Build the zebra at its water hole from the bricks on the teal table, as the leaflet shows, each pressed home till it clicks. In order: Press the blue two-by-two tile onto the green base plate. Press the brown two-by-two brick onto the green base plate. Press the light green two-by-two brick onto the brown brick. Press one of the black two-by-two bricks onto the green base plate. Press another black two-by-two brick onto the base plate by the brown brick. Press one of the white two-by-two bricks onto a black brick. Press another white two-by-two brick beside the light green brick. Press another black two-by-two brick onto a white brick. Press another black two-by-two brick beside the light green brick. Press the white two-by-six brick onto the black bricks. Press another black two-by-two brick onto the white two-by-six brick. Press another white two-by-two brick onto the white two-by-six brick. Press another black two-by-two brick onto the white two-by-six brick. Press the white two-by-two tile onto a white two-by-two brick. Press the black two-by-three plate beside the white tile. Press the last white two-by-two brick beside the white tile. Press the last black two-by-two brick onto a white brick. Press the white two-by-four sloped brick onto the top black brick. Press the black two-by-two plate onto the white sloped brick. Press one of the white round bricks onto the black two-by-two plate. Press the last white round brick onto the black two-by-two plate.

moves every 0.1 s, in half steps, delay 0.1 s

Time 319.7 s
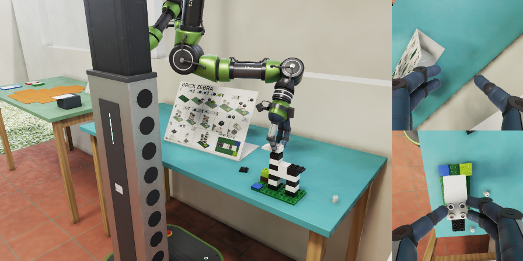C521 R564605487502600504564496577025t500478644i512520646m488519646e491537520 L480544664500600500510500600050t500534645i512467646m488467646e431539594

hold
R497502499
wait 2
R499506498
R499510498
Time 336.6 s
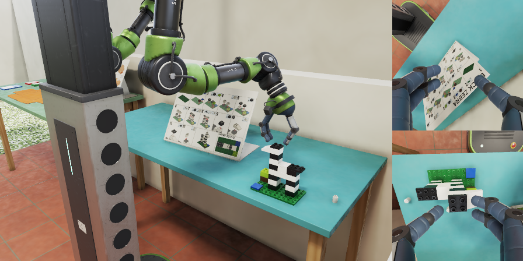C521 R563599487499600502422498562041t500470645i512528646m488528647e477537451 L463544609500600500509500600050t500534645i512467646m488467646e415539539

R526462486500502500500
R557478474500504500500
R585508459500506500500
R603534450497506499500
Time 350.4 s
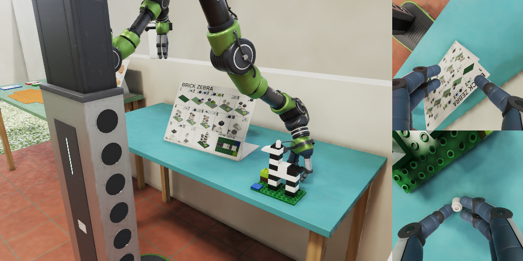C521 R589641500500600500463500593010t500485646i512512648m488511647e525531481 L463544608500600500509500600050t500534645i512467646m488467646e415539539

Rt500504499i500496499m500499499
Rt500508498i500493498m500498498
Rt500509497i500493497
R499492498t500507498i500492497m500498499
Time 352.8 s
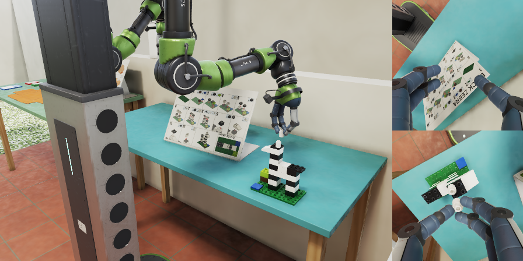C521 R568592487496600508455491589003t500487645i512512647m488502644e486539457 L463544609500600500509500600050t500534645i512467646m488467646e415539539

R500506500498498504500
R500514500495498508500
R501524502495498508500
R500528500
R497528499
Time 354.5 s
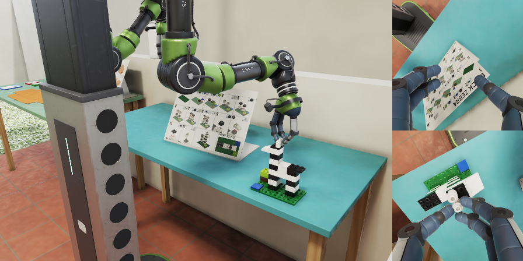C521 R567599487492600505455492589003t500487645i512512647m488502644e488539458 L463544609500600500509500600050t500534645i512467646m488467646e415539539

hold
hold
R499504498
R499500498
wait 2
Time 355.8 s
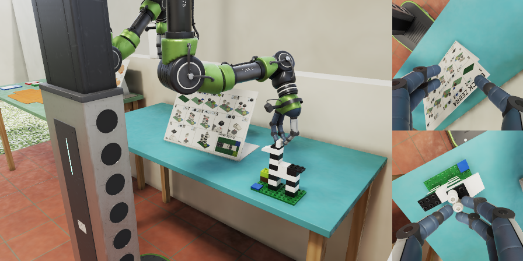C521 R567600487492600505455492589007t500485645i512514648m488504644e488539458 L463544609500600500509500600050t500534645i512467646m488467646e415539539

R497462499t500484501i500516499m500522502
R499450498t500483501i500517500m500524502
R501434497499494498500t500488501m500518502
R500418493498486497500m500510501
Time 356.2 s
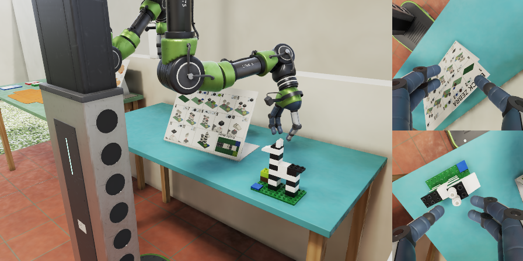C521 R567593487493600505455492589041t500469645i512529647m488526646e488539458 L463544609500600500509500600050t500534645i512467646m488467646e415539539

R504402483497478495500
R508390471496472493500m500502500
R515388455496468493500
R519394443496466493500m500501500
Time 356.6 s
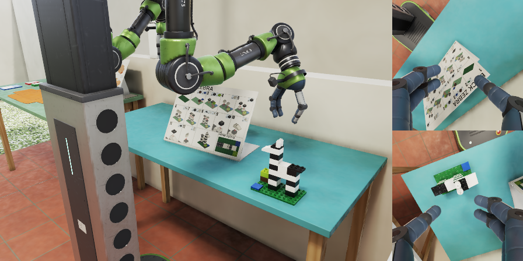C521 R568579485495600503445495584049t500466646i512533647m488532647e487539458 L463544609500600500509500600050t500534645i512467646m488467646e415539539

R522410434496470493500
R522428434497474492500
R518462449499482494500
R509492466498488497500
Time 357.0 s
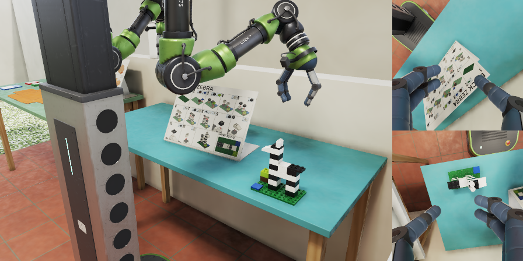C521 R573562474499600501430499571050t500466646i512533647m488533647e486539458 L463544609500600500509500600050t500534645i512467646m488467646e415539539

R504506483
R500506493
hold
hold
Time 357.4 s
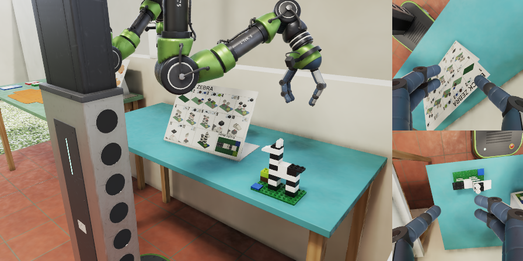C521 R574562471500600500427500568050t500466646i512533647m488533647e485539458 L463544609500600500509500600050t500534645i512467646m488467646e415539539

hold
hold
hold
R499500498
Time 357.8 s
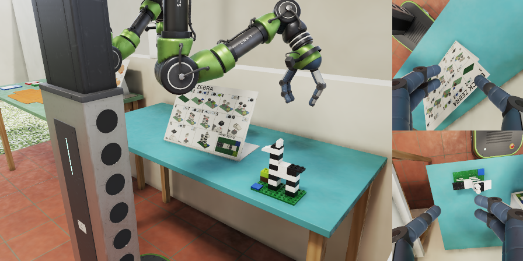C521 R574562471500600500427500568050t500466646i512533647m488533647e485539458 L463544609500600500509500600050t500534645i512467646m488467646e415539539

hold
hold
hold
hold
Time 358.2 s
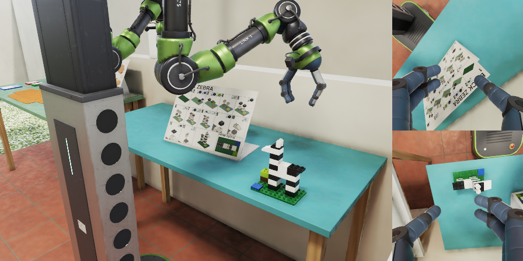C521 R574562471500600500427500568050t500466646i512533647m488533647e485539458 L463544609500600500509500600050t500534645i512467646m488467646e415539539

done
